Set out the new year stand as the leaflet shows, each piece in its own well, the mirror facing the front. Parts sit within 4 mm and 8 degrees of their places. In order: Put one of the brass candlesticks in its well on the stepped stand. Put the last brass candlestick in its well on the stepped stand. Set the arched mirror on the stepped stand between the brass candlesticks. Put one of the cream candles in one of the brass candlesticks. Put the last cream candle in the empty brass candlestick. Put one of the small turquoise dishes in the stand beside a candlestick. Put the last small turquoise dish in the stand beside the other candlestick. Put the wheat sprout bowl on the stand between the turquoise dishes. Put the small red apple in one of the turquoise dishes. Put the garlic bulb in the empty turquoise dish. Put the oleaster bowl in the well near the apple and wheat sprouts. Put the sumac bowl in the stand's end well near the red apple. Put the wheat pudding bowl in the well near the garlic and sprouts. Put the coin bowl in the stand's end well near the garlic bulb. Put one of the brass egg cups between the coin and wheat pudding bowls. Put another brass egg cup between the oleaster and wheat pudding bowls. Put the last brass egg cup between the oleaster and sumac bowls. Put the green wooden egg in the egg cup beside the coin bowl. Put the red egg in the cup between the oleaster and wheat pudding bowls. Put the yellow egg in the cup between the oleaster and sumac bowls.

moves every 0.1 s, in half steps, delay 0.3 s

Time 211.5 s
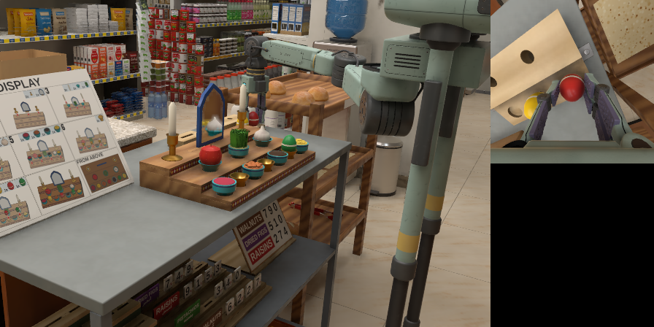C518 R512608710500600500586500551041e580555650

R500482500
R500460496
R502436486500502500500
R507424468500504500500
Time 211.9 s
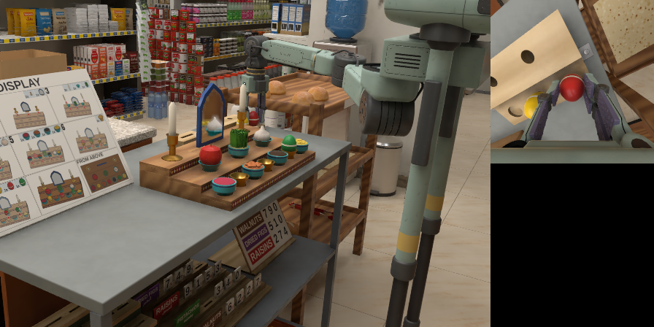C518 R512607710500600500586500551040e580555650

R514424445499506498500
R520436423497510499500
R522452404497512499500
R525468396497512499500
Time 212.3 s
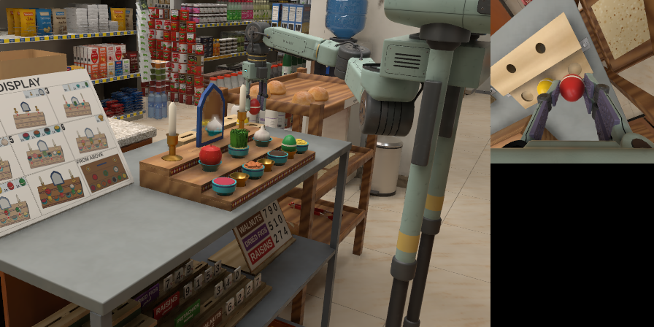C518 R513594705500600501587499549040e582549649

R526478389497512499500
R526486389496514500500
R524492388496514500500e556496488
R521494387497514499500
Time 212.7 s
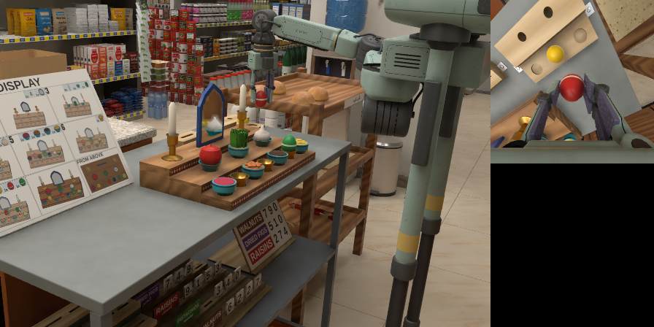C518 R518585685501600502591499542040e596542648

R516494387497514499500
R512494387497512499500
R509494386496512502500
R507494385496514502500
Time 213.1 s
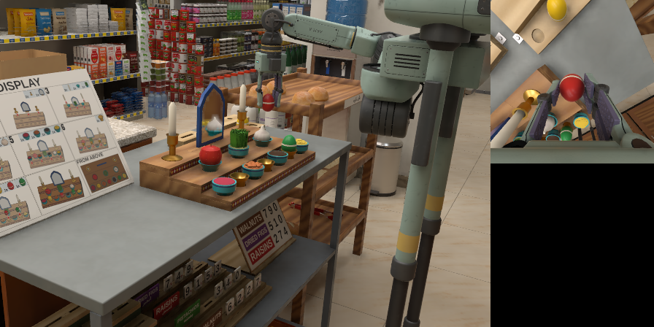C518 R523583662501600501595499533040e609540645

R502494385497514499500
R498494384497514499500
R493494384497514499500
R491494385497512499500e466490507
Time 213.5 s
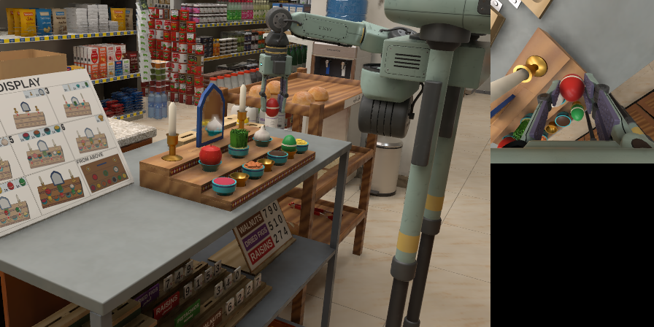C518 R525582638500600501597500523040e614535642

R488494382498512501500e451502514
R485500386496514502500e438510518
R485504386496514500500e428502515
R486514392497512499500e417508516
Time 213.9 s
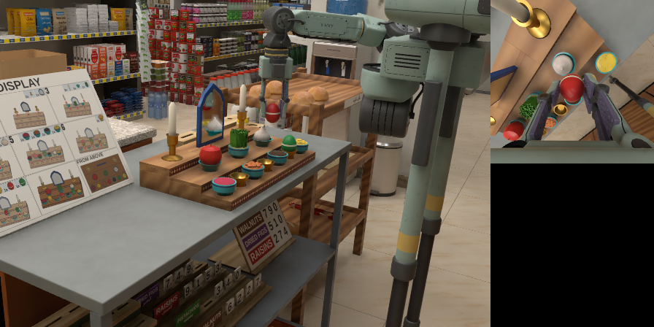C518 R523580613501600501599499514040e610529640

R487528400498512501500e415512512
R490540421498510501500e433508507
R494548448
R496546473
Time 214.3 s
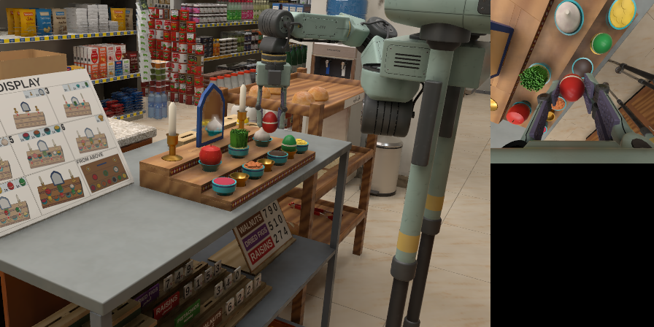C518 R521582590501600501600499505040e595530643

R498538490
R499524498
R500514500
R499508498
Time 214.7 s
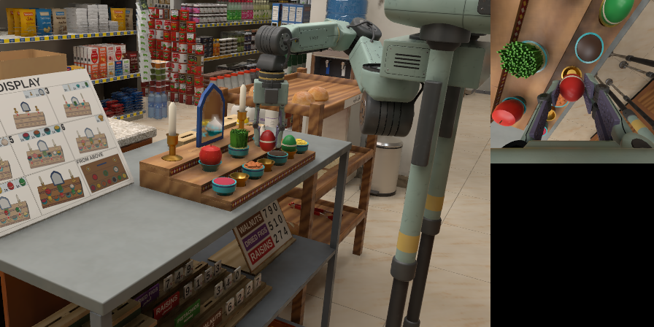C518 R520592581501600500600499501040e584531644

hold
R500500500
hold
hold
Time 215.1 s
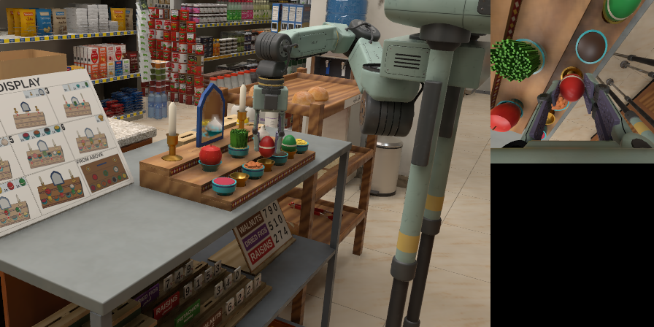C518 R519595581500600499600500501040e584532645

R499508503
R499516503
R501522502
R500522500
R500520500
R500514500500502500500
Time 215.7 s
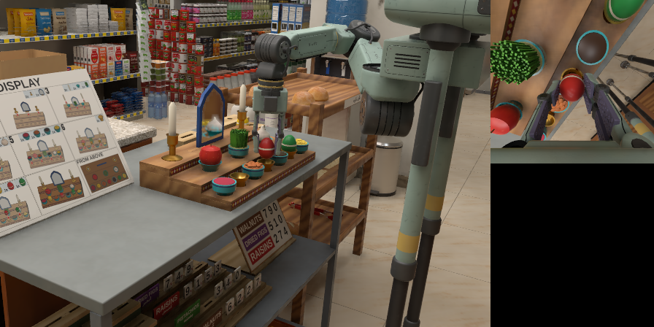C518 R519596581500600499600500501040e584533645

R500506500
R500504500
hold
hold
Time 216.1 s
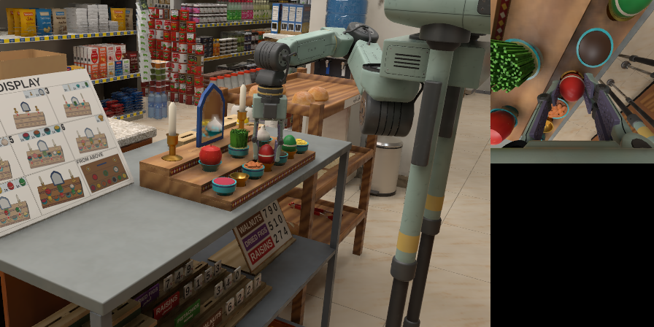C518 R519600581500600499600500501040e583534645

hold
R500500500500500500516
hold
hold
hold
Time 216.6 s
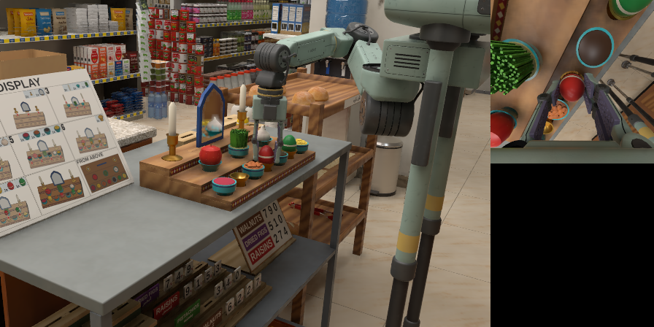C518 R519601581500600499600500501040e583534645

hold
hold
R500492500
R500480500
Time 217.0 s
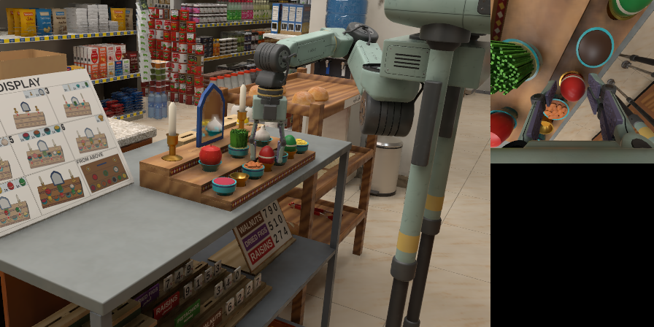C518 R519601581500600499600500501057e583534645

R499462503500498500500
R502442508e514490496
R506432522500494500500e526496499
R511432539500490500500
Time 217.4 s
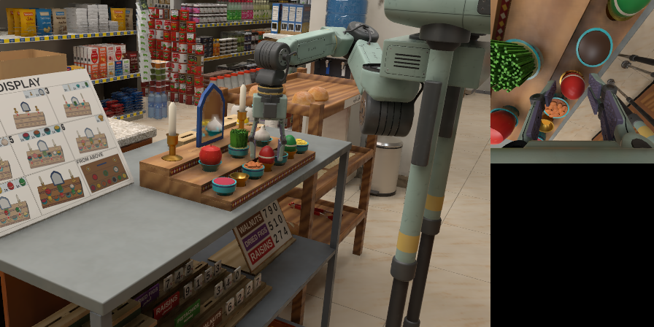C518 R519599581500600500600500501056e583533645

R518440562500484500500
R524458586500478500500
R530476603499474498500
R529492608499472498500e580530496
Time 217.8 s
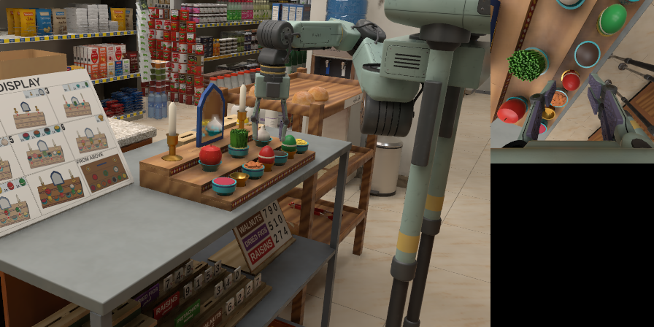C518 R521586586500600500600500505056e589532645

R529502612502470499500e585508483
R526508609502472499500e574496479
R519512614502472499500e563490478
R510514618503470501500e538502487
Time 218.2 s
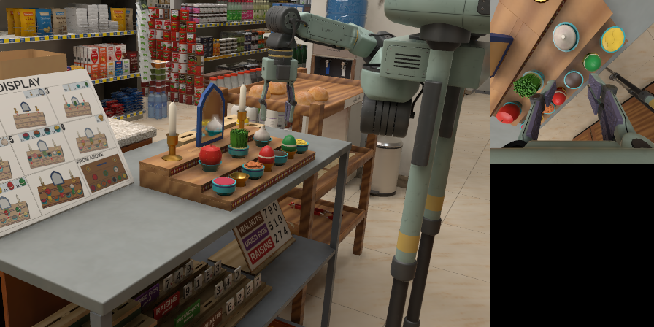C518 R526580606500600498597500523056e605540645

R500514616503470501500e519502493
R491512614502472499500e499494498
R480512615502472499500e481498507
R469514611503472501500e464514517
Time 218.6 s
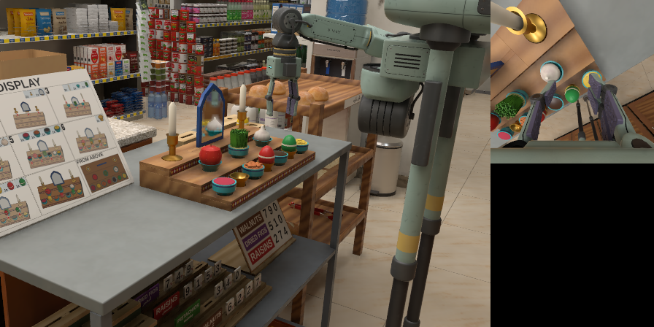C518 R530582629500600499591500542056e617540642

R460514609503470501500
R452514601503470501500
R443512601503470501500
R440514600503472501500
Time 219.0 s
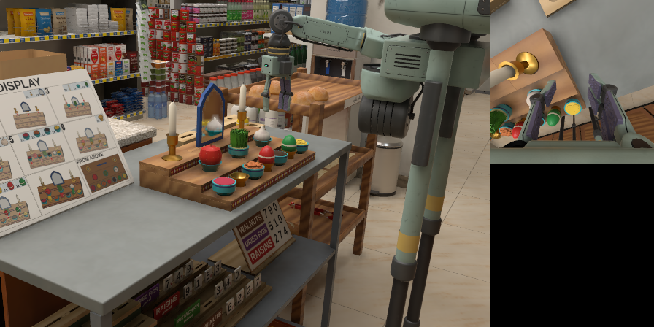C518 R526584653500600498580501560056e614541643

R438516599504472500500
R439518594505472502500
R446520584503474503500
R456524568503480501500
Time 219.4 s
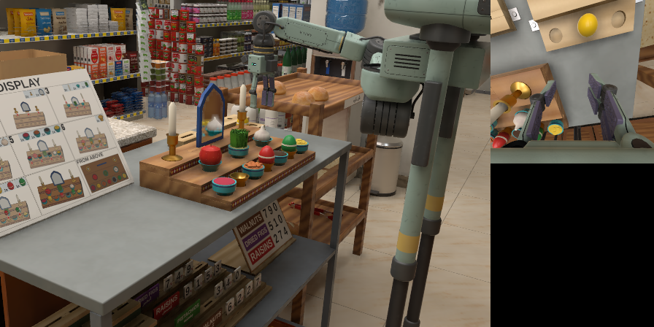C518 R515586674501600498566501576056e599544648

R472528544504488500500
R486528522504494500500
R496524506
R498516501
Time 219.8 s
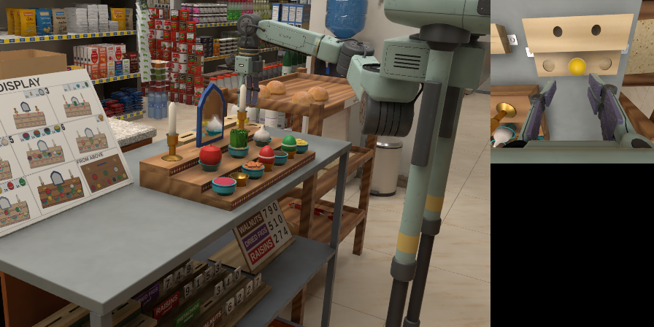C518 R504590691500600498551501586056e582547649

hold
hold
R500500500
hold
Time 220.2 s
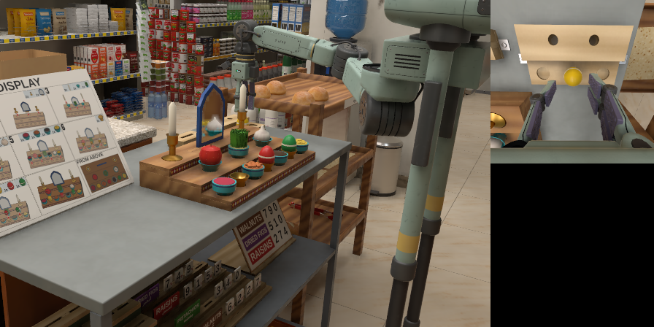C518 R503595694500600500549500587056e580549649

hold
R502512499
R503526501
R503542501
R500552500
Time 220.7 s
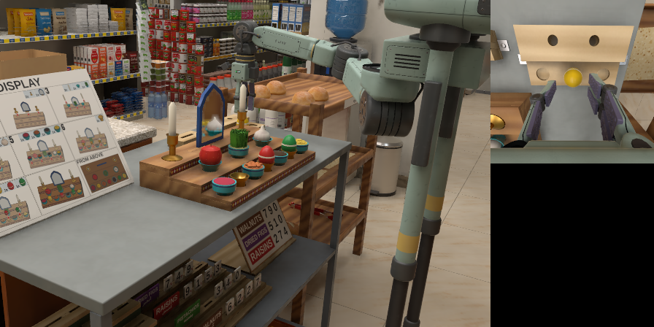C518 R503595694500600500549500587056e580549649

R500548500
R500530500
R500518500
R500512500
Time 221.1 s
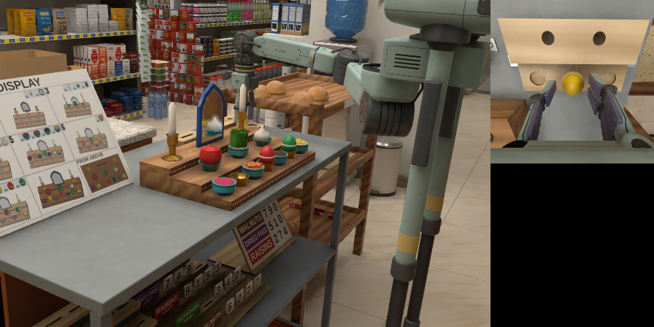C518 R503605694500600500549500587056e581553650

hold
hold
R500500500
hold
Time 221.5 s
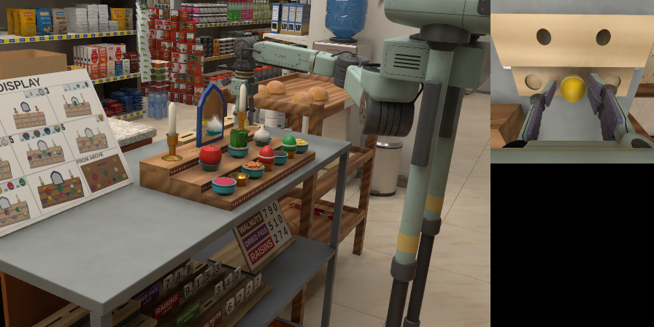C518 R503608694500600500549500587056e582555650

R500500500500500500479
hold
hold
hold
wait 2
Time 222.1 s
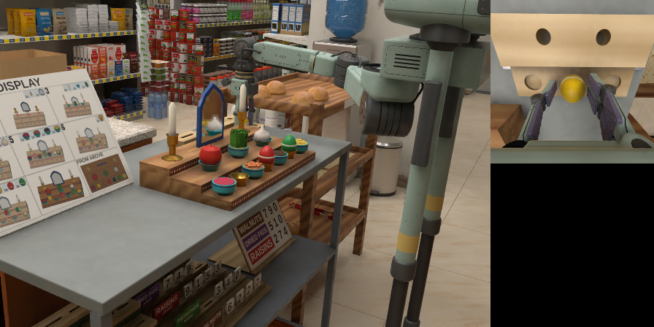C518 R503608694500600500549500587052e582555650

hold
R500500500500500500494
R500498500
R500488500
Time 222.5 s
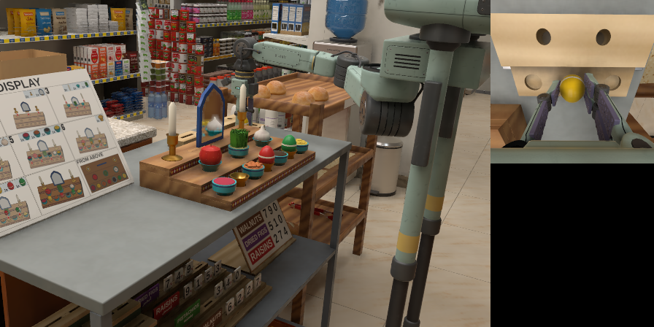C518 R503608694500600500549500587041e582555650

R501472497
R504450489500498500500
R508432479500496500500
R514424458500490500500
R522428437498486501500
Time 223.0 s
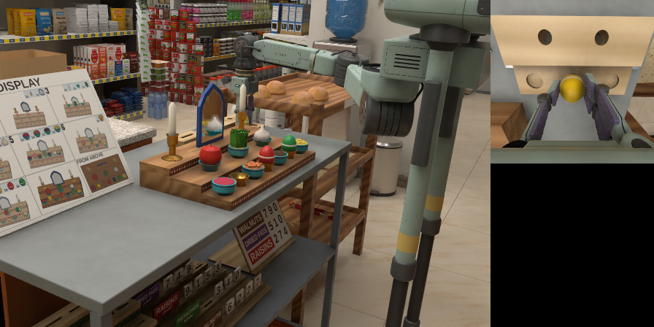C518 R503605694500600500549500587040e582554650

R529442419497482499500
R533456408497480499500e557468489
R537468397499478498500e561460485
R538476395497478499500e559468484
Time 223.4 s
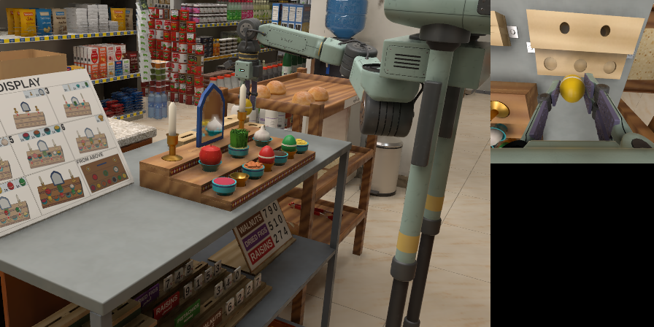C518 R506591685500600501543499590040e587547649

R537484393497478499500
R534488392497478499500
R530490392497478499500
R526490389497476499500
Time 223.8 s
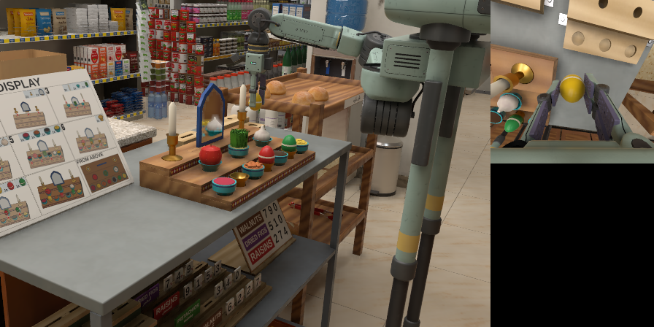C518 R513583665500600502529499596040e600539646

R518488391497476499500
R514488386497476499500
R507488385497478499500
R500490385497478499500
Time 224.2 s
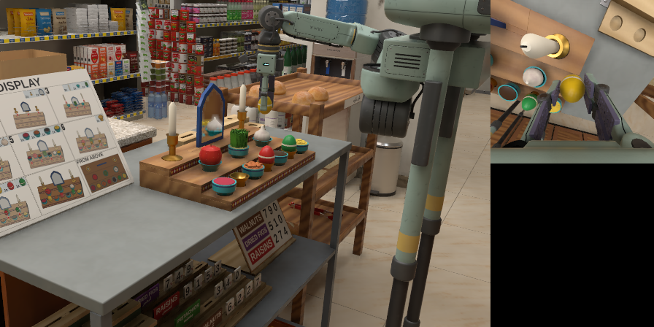C518 R520581642500600502513498599040e608537644

R492490387497476499500e456488505
R486488388497476499500e439496510
R480488388497478499500e425490508
R473490389497478499500e416474499
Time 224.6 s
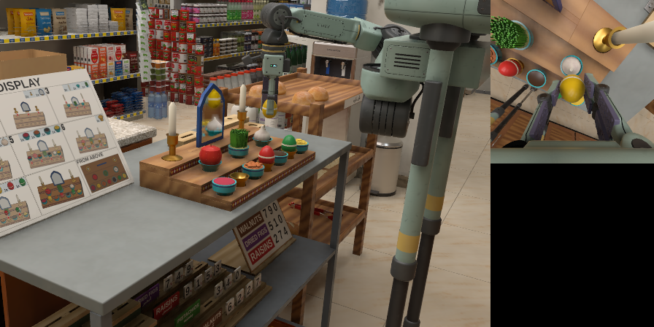C518 R521578618500600501496499600040e607534643

R468490391497478499500
R464490393498476501500e398480489
R462496392496476502500e388494485
R462502392496478502500e374512483
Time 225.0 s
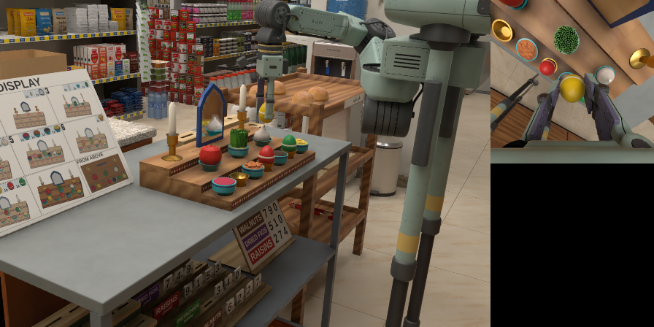C518 R518576595501600501480499598040e592530644

R462512392498478501500e374510474
R463524400498478501500e378520468
R470540415498482501500e392534470
R476554432498486501500e416534475
